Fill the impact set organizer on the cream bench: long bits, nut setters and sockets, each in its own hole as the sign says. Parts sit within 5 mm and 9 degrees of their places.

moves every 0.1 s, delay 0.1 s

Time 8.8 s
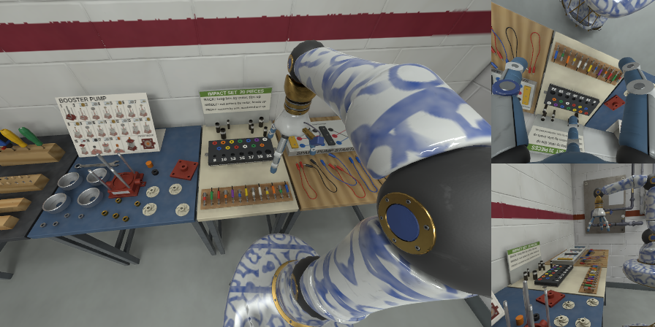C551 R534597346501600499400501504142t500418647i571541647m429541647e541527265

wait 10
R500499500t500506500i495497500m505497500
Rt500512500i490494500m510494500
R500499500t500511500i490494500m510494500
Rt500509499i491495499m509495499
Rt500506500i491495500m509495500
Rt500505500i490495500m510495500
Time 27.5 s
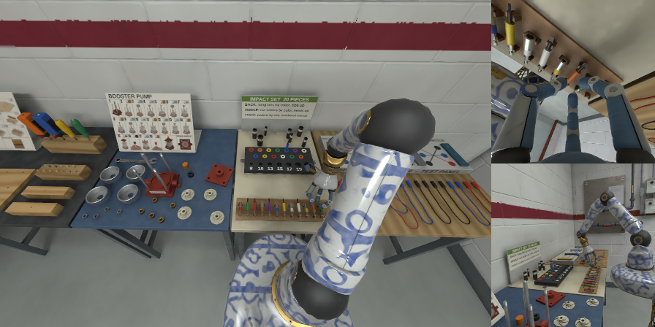C551 R577665337490592463599512502022t500481647i516509647m483509646e564545309

R500511499499500500500
R500514499
R500513498
R500510498
R500508499
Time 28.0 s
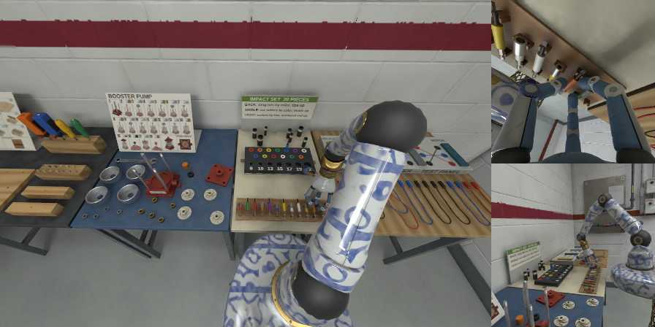C551 R577670336490592462599512502022t500481647i516509647m483509646e565548313

R500505499
hold
hold
Rt500503500i497499500m502499500
Rt500506500i495498500m504498500
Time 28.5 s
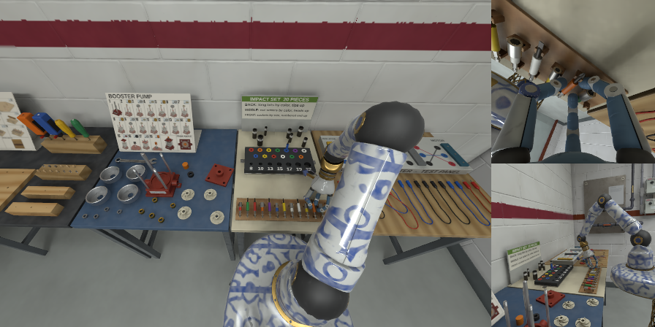C551 R577672336490592462599512502022t500481647i517509647m484509646e565549314

hold
Rt500500499i497499499m504498500
Ri500500499m504498500
Rm504498500
Rm504498500
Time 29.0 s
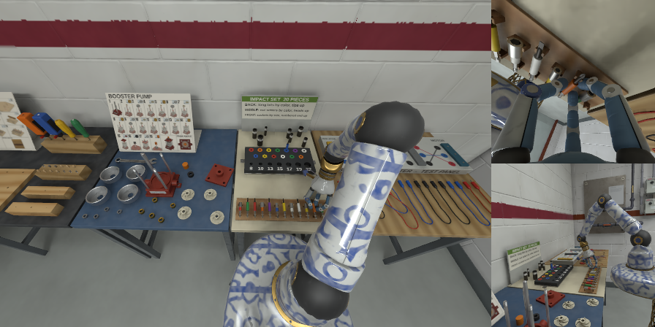C551 R577672336490592462599512502016t500482647i514508647m489506647e565549314

Ri499500500m501500500
Rt500504499i495497498m503498498
Rt500507497i490495495m507495495
Rt500509496i488493494m509494494
Ri491494495
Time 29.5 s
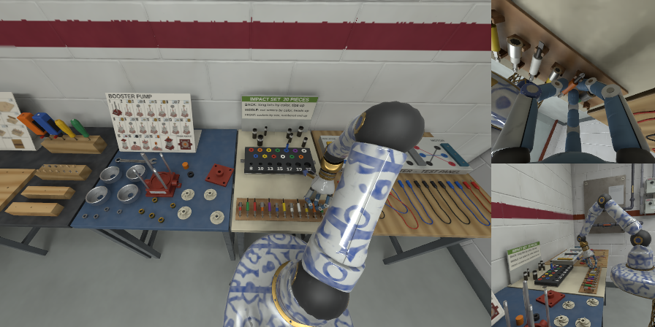C551 R577672336490592462599512502010t500483646i511507645m493505645e565549314

Rt500509496i494495497m504495497
Ri496495497m502494498
hold
R500498500i496494497
R499492502502500499500
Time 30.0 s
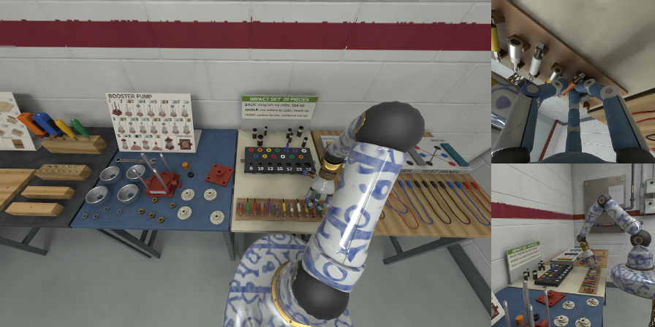C551 R577672336490592462599512502007t500483646i509506645m495505644e565549313

R496486506504500499500i497494497m501493498
R490484514509501498500t500510496
R484485523514501497500
R480487527517501496500t500508497i494496497m507495496
R479489529518501496500
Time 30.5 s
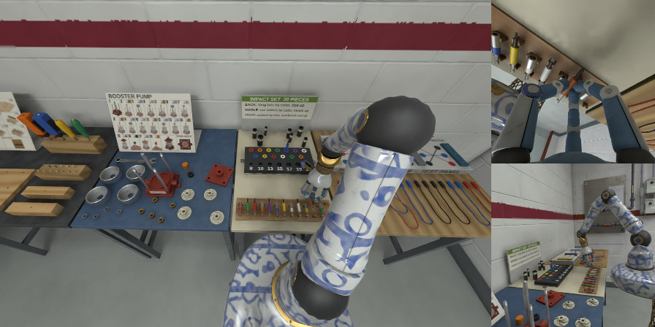C551 R571665345495598481600506503006t500485646i508506644m494505645e559541306

R479490530518500497500
R479491530518500497500t500504498i497497498m503496497
R478492530518500498500t500503499i498497499m502496498
R478493529518499498500
R479493530518499498500
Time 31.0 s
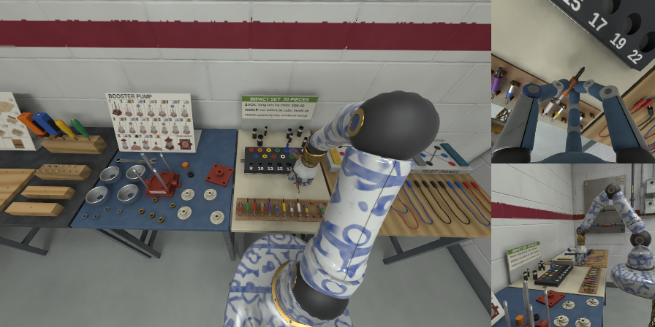C551 R561661361500599511600500504006t500485646i508506645m495506645e553538301

R478494530519499499500
R478494530519498499500
R478494530518498499500
R478495531518498499500
R479496531519498500500
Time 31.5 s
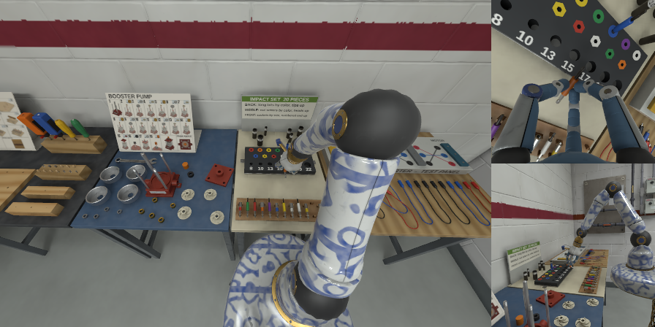C551 R549657379502590543600495506006t500485646i508506645m494505645e546537301

R479496530519498500500
R479496530518498501500
R479497531518498501500e485511518
R480498531519498501500e485514521
R479498530519497502500e488517523
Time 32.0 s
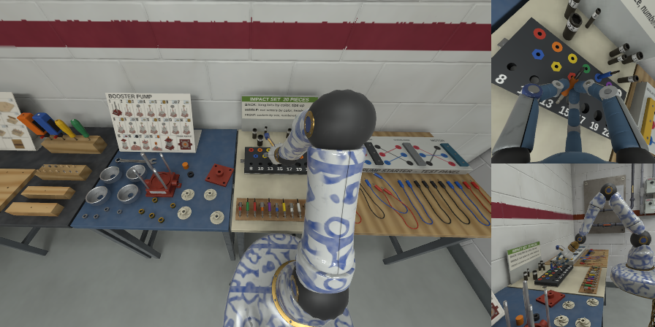C551 R538655397499571571600494507006t500485646i508506645m494505645e538541307

R480500530518498503500e490520525
R480502530518498503500
R481504529517498502500
R486508521514498502500
R492512513509499502500
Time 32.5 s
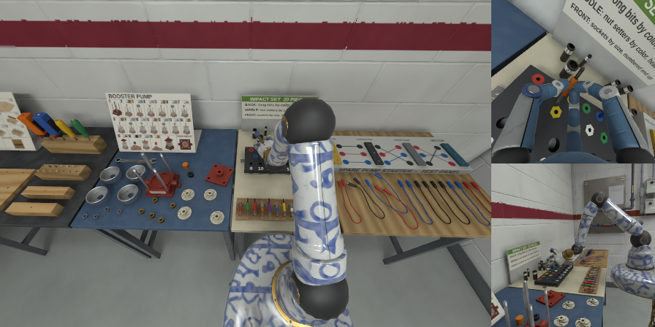C551 R527655413493545589599495510006t500485646i508506645m494505645e533551320

R497509506505500501500
hold
hold
hold
hold
hold
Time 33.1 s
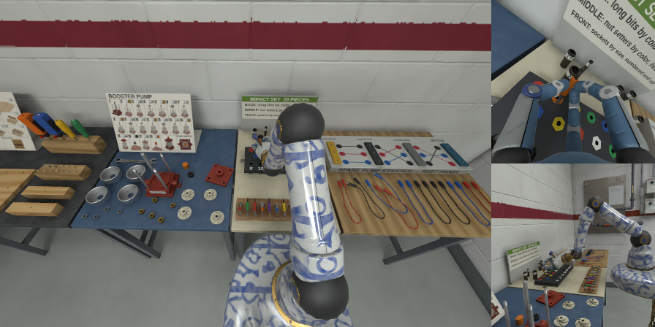C551 R525657415492539592599496510006t500485646i508506645m494505645e531558326

R500499500503500500500
R500498500506500501500
R500499499511500501500
R501500498515500501500
R501502498516500502500
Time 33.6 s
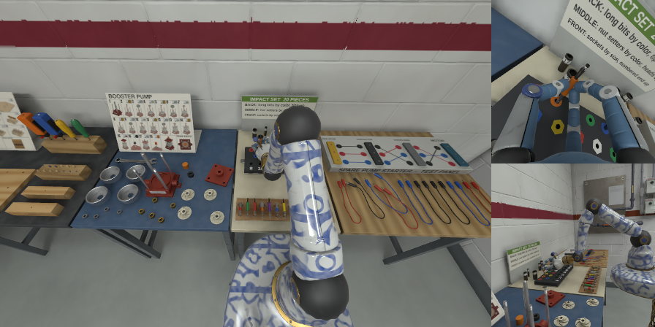C551 R525656415492525597599496509006t500485646i508506645m494505645e531563330

R501503498516500502500
R500505498513500501500
R500507499509500500500
R500505499505500500500
hold
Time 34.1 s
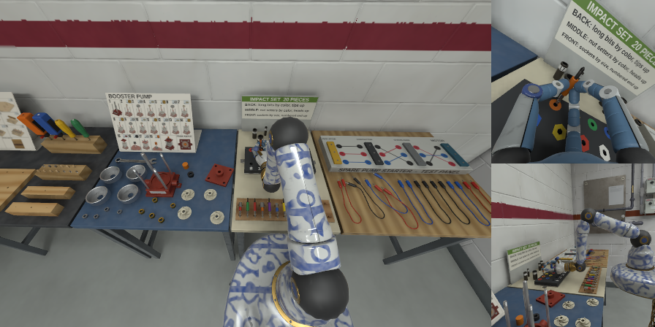C551 R525658415492506599600496509006t500485646i508506645m494505645e530574337

hold
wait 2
R500501500
R500503500
R500504501
R500503500
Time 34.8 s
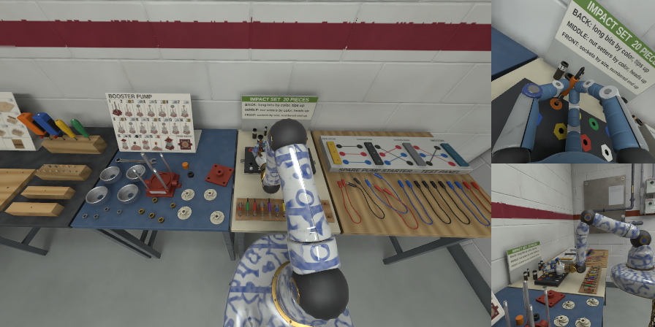C551 R525659415492505600600496508006t500485646i508506645m494505645e530576337

R500504500
R500504500
R500503500
hold
hold
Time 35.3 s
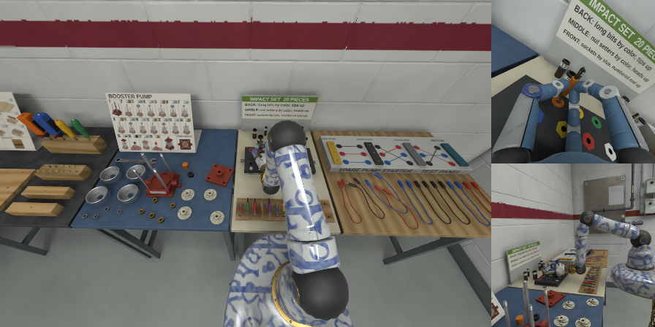C551 R525661415492505600600496508006t500485646i508506645m494505645e530578338

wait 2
R500499500
R500498500
hold
R501500500t500504498i499498498
R501501500t500502499i501499500m499498499
R500501500t500498500i506502501m493502501
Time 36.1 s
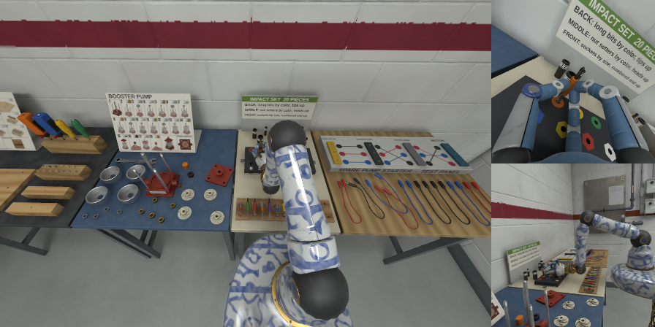C551 R525661415492505600600496508006t500485646i508506645m494505645e530578338

Rt500496500i508503502m489504501
Rt500495501i508504502
hold
Rm494503501
hold
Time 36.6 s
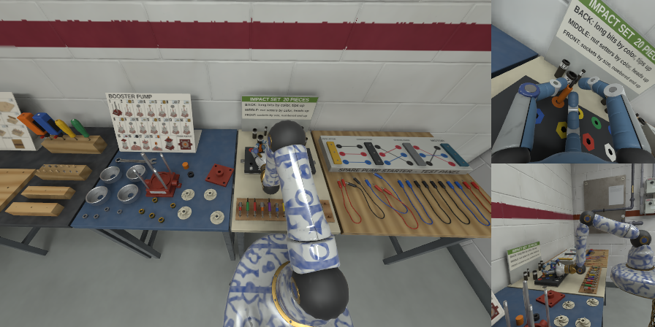C551 R525661415492505600600496508020t500481646i516509647m487508645e530577338

R501500499m494503502
R501490499m493503502
R501477499
R502469495496500500500m499500500e501465481
R505470490491500499500t500501500i499499500m503498500e502456473
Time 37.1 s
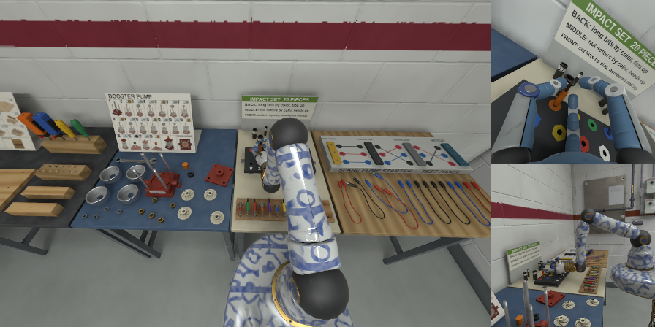C551 R525655414492506599600496508026t500480647i517510647m480511647e530568334

R509479482487501498500t500504499i495497498m506497498
R512491476483502497500t500501500i499499500m503499500
R513498474481502497500m501500500
R513500473481502498500
R513501473481502498500i501501500
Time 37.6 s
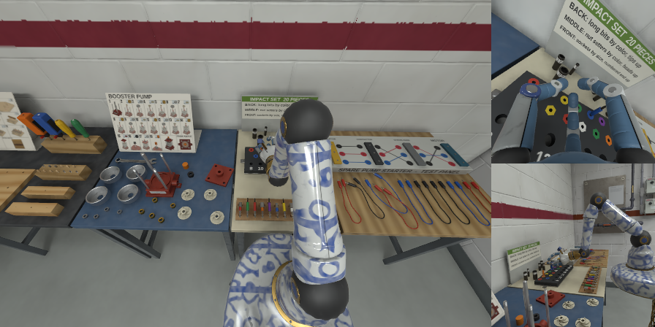C551 R531648403495534594600494508020t500482647i515509646m484510647e534548317

R513501474480502499500
R513502474480503499500
R514503474480503499500
R514503474480502500500
R514503474480502500500
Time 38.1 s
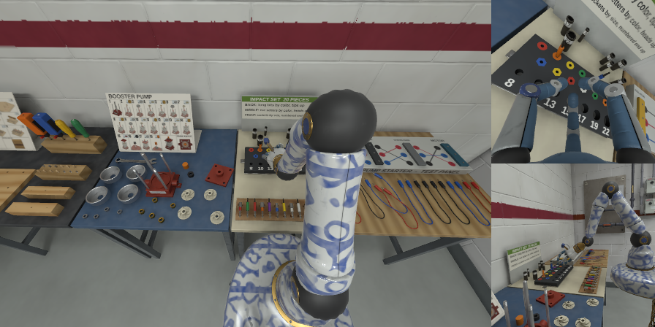C551 R537650389499562579600494505021t500482647i516509646m484510647e537538304

R513504475480502500500
R512504475480501500500
R514504475480501501500
R515505475480501501500
R514505476480501501500
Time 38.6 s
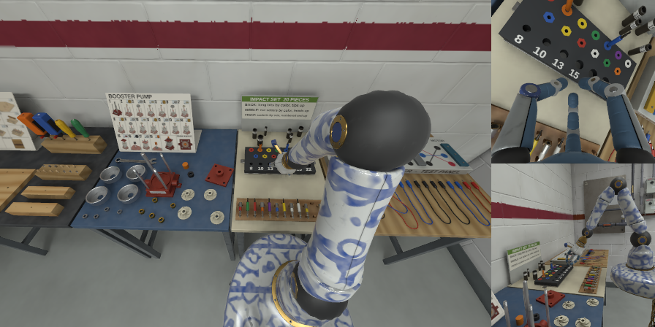C551 R545653374500586551600497504021t500481647i516509646m484510647e543533293

R513506475480501502500
R513506475480501502500
R513506476480500502500
R513507476480500502500
R514508476480500503500
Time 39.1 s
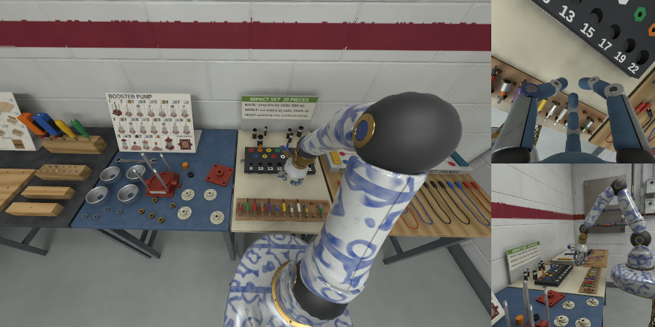C551 R552656359498598517600501503021t500481647i516509646m484510647e550534293

R514508476480500503500
R513509476481499503500
R512510476481499502500
R512511477481498502500
R510512482484498503500
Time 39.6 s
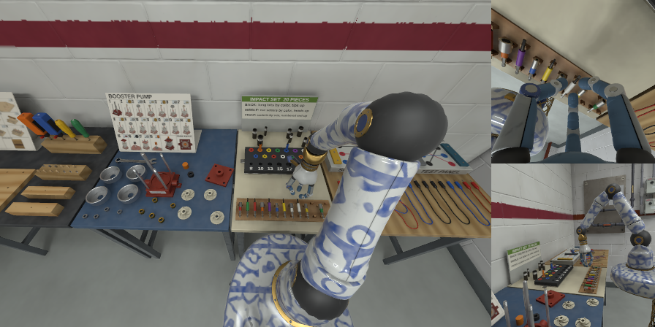C551 R559661343493597478600508503021t500481647i516509646m484510647e557540304

R507511487487499502500
R504507492492499501500
hold
hold
hold
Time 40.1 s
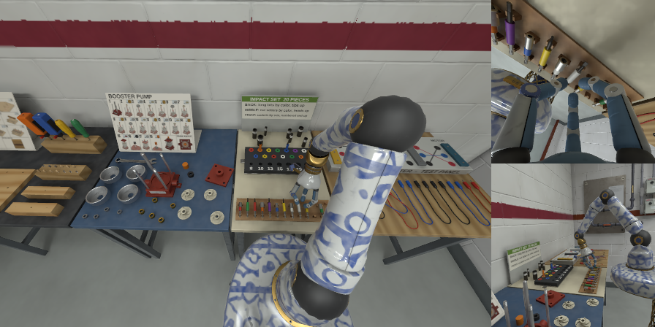C551 R562665337490592462599512503021t500481647i516509646m484510647e559544309

hold
R500505500
R500511499e505506505
R500514499e505507506
R500514498e503506507
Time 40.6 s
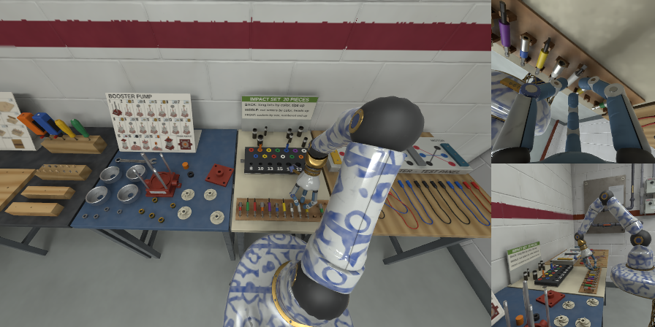C551 R562668337490592462599512503021t500481647i516509646m484510647e561546311

R499511498500500499500e502504506
R500508499
R500504499
hold
hold
